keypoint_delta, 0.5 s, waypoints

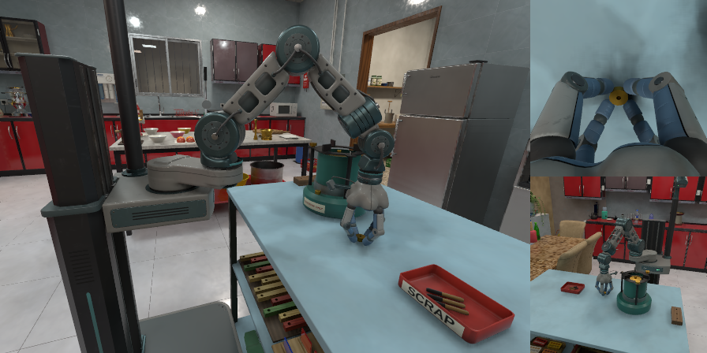R 276 356 621, 0 100 0, 94 0 34, 27, tips 0 -23 157, 23 0 157, 0 23 157, -23 0 157. Base. Camera 374, 1 29 96, 100 -2 0

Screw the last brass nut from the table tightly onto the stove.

R500500500518500507482500493t500505498i490500497m500492497r510500497 B500500500
